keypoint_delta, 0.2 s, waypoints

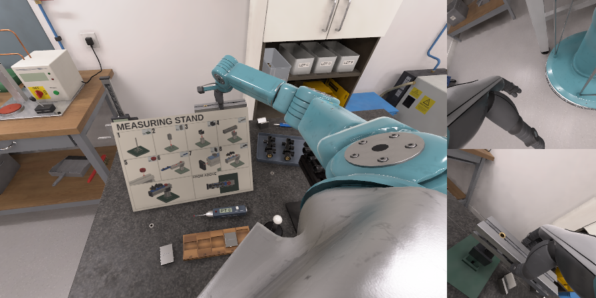R -12 454 691, 5 100 0, -15 0 99, 33, tips 15 28 124, 21 76 125, 4 77 125. L -198 895 -341, 35 88 -32, 66 -47 -59, 96, tips 15 12 123, 21 -106 124, 4 -106 125. Base. Head -48 45. Camera 1477, 0 71 71, 100 0 0

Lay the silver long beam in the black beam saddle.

R495509498507500517511500487t501511497i500493499m500497499 L500500500 B500500500 E499501
